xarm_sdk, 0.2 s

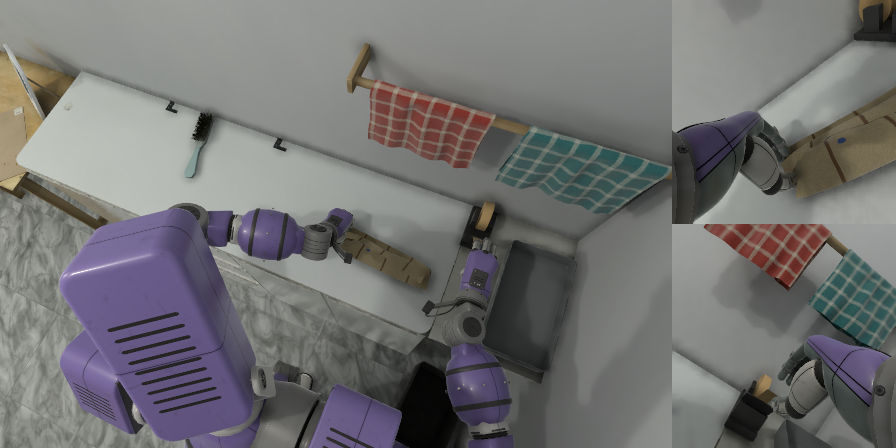R 525 -304 948, 62 0 -78, 78 -1 62, 26, tips 15 26 124, 21 67 125, 4 67 125, -13 68 122. L 495 37 822, -1 0 -100, -100 1 1, 26, tips 15 -26 124, 21 -68 125, 4 -68 125, -13 -67 121. Base. Camera 144 -190 1965, 30 21 -93, 39 -92 -8
right.set_servo_cartesian([524.7, -304.0, 948.2, 141.5, -0.1, 89.6])
right.set_gripper_position(229)
right.move_thumb(14.9, 26.5, 124.2)
right.move_index(21.0, 67.2, 125.1)
right.move_middle(3.9, 67.5, 125.0)
right.move_ring(-12.5, 68.0, 121.7)
left.set_servo_cartesian([494.7, 36.9, 822.3, 179.6, 0.2, -90.6])
left.set_gripper_position(231)
left.move_thumb(14.8, -26.5, 124.2)
left.move_index(21.1, -67.6, 125.0)
left.move_middle(3.8, -67.6, 125.4)
left.move_ring(-13.0, -67.5, 121.2)
base.move(0.0, 0.0, 0.0)

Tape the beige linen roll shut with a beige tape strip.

right.set_servo_cartesian([529.3, -305.0, 947.4, 140.4, 0.1, 89.5])
right.set_gripper_position(231)
right.move_thumb(15.0, 26.2, 124.2)
left.set_servo_cartesian([494.7, 36.9, 819.3, 179.7, 0.2, -90.6])
left.set_gripper_position(232)
left.move_thumb(15.0, -26.4, 124.2)
left.move_index(21.1, -67.7, 124.9)
